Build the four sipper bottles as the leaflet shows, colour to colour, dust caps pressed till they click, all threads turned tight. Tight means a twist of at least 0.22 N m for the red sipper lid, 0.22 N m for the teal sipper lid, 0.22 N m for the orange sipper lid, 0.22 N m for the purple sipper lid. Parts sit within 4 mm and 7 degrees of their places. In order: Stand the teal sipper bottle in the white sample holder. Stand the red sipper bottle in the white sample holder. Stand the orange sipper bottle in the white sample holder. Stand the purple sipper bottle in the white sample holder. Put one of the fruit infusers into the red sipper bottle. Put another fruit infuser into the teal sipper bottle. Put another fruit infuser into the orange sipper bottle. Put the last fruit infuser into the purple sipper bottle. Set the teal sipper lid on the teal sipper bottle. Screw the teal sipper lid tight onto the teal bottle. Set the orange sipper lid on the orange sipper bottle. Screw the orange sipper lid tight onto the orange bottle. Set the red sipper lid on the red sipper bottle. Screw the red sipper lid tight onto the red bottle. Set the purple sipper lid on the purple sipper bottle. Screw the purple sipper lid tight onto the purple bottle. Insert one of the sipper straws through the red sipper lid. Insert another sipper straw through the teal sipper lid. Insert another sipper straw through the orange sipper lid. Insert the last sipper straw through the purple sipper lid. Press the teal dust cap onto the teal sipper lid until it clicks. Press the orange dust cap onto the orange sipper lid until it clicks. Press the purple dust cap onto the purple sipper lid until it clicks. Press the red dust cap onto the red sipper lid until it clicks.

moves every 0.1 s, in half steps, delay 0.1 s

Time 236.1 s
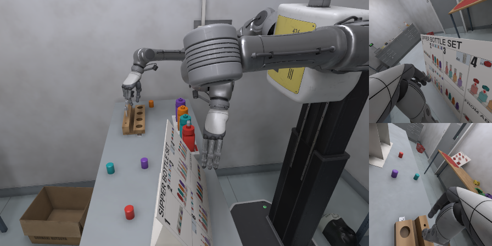C531 R433634532502600499441500419015t515529635i516573636m507547580r489543571e529582572 L522622408500600500521500598104t509510633i525388635m506387635r489387631e516531363

R446508544502516502500
R467504525
R489500508503502504500
hold
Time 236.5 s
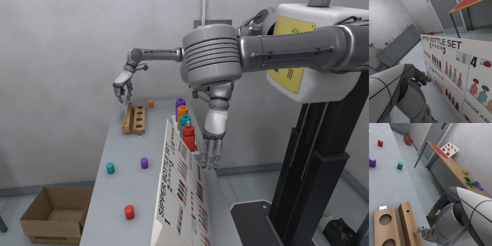C531 R422636540501600499434500425015t515529635i516573636m507547580r489543571e524580568 L522622408500600500521500598104t509510633i525388635m506387635r489387631e516531363

hold
R504502497
R502522498
R502544498
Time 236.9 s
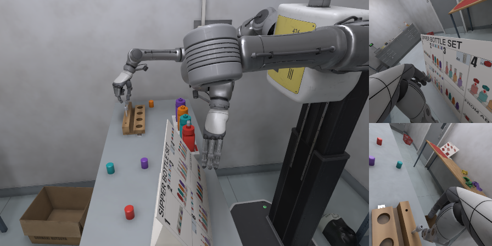C531 R422637541500600500434500425015t515529635i516573636m507547580r489543571e524581567 L522622408500600500521500598104t509510633i525388635m506387635r489387631e516531363

R502552498
R504548497
R504526497
R504506497
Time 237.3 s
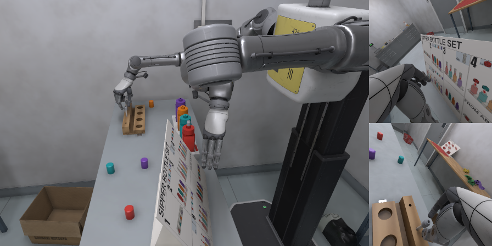C531 R422648541501600500434500425015t515529635i516573636m507547580r489543571e523584563 L522622408500600500521500598104t509510633i525388635m506387635r489387631e516531363

hold
Rt500503500i500498500
Rt501506500i500494500
hold
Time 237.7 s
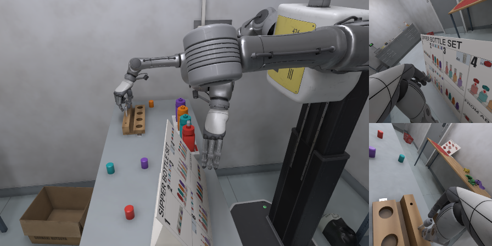C531 R422648541500600500434500425011t515531635i516571636m507547580r489543571e523584563 L522622408500600500521500598104t509510633i525388635m506387635r489387631e516531363

Rt501505500i500494500
Rt501505500i501494500
Rt501505500i501494500
Rt500501499i500498499
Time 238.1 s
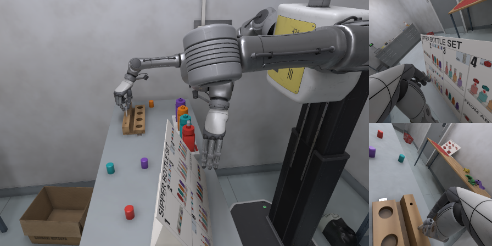C531 R422648541500600500434500425004t516536635i517565636m507547580r489543571e523584563 L522622408500600500521500598104t509510633i525388635m506387635r489387631e516531363

Rt501505498i501494498m500500499r500500499
Rt501508497i501492497m500500496r500500497
Rt501508498i501493498
Rt501508498m500500496r500500497
